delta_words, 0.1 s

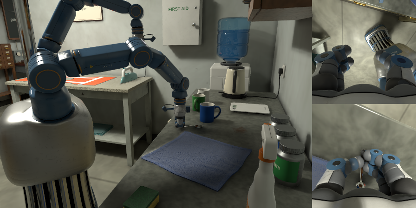R 112 456 1115, 1 100 0, 8 0 100, 0, tips 0 -12 108, 15 8 111, -15 8 111. L -91 118 1214, 0 100 0, -8 0 -100, 47, tips 0 36 116, 15 -34 117, -15 -34 117. Camera 470, -1 29 96, 100 3 0

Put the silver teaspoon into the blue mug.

R up 12 near 2 tipaway 0t500502498i500498499m500498499 L right 0 open 1t500500500i500500500m500500500
